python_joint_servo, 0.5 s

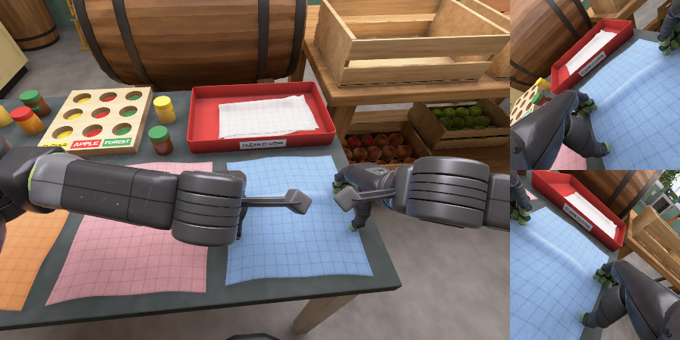R joints 83 66 -80 142 -131 80 -106, 399 -203 16, -1 2 -100, 100 7 -1, 69, tips 15 4 124, 21 89 126, 4 89 125, -13 90 121, -27 88 109. L joints 89 23 -87 130 46 -102 100, 393 13 16, -2 -3 -100, -100 2 2, 69, tips 15 -4 125, 21 -89 125, 4 -89 125, -13 -89 122, -28 -91 108. Torso joints 188. Base. Head -3 42. Camera 152 -6 445, 63 -4 -78, -5 -100 1
right.servo_j([1.456, 1.155, -1.396, 2.475, -2.294, 1.394, -1.852])
right.gripper.move(0.069)
right.move_thumb(0.015, 0.004, 0.124)
right.move_index(0.021, 0.089, 0.126)
right.move_middle(0.004, 0.089, 0.125)
right.move_ring(-0.013, 0.090, 0.121)
right.move_little(-0.027, 0.088, 0.109)
left.servo_j([1.548, 0.394, -1.513, 2.269, 0.809, -1.786, 1.748])
left.gripper.move(0.069)
left.move_thumb(0.015, -0.004, 0.125)
left.move_index(0.021, -0.089, 0.125)
left.move_middle(0.004, -0.089, 0.125)
left.move_ring(-0.013, -0.089, 0.122)
left.move_little(-0.028, -0.091, 0.108)
torso.move(0.188)
base.move(0.000, 0.000, 0.000)
head.move(-0.052, 0.734)

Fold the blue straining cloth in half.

right.servo_j([1.455, 1.155, -1.397, 2.474, -2.290, 1.393, -1.854])
right.gripper.move(0.053)
right.move_thumb(0.015, 0.013, 0.124)
right.move_index(0.021, 0.079, 0.126)
right.move_middle(0.004, 0.084, 0.125)
right.move_ring(-0.013, 0.079, 0.121)
right.move_little(-0.028, 0.084, 0.109)
left.servo_j([1.547, 0.394, -1.514, 2.269, 0.811, -1.786, 1.749])
left.gripper.move(0.052)
left.move_thumb(0.014, -0.012, 0.125)
left.move_index(0.021, -0.078, 0.125)
left.move_middle(0.004, -0.083, 0.125)
left.move_ring(-0.013, -0.079, 0.122)
left.move_little(-0.027, -0.082, 0.109)
